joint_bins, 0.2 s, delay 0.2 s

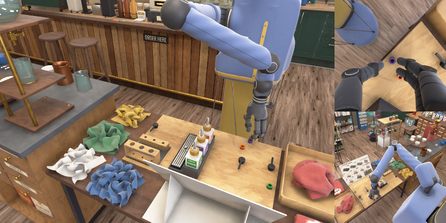R joints 105 4 -113 122 -64 1 166, 502 126 72, 0 0 -100, 77 64 0, 32, tips 0 -28 176, 15 26 178, -15 27 178. Torso joints 645. Base. Camera 1486 165 803, -74 -38 -56, -45 89 -1

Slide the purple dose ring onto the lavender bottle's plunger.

124 127 126 126 129 124 126 53 128 128 128 128 128 128 128 128 128 128 128 128 128
